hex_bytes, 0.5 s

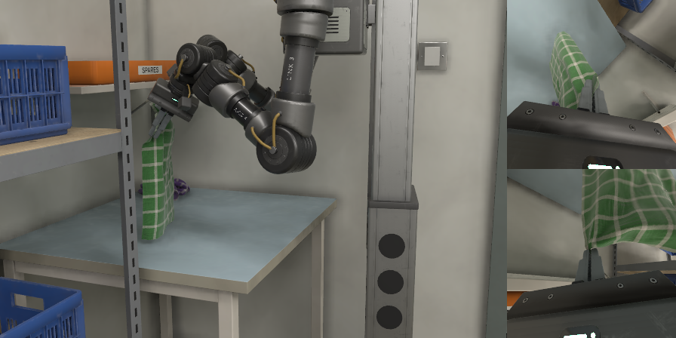R -261 116 1632, -70 71 -9, 36 24 -90, 2. L -240 166 1418, -54 81 24, -84 -52 -15, 2. Base. Camera 1236, 0 18 98, 100 1 0

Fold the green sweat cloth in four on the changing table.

7E08048E2809887BAEFB990496D7517F0881836F93800800800
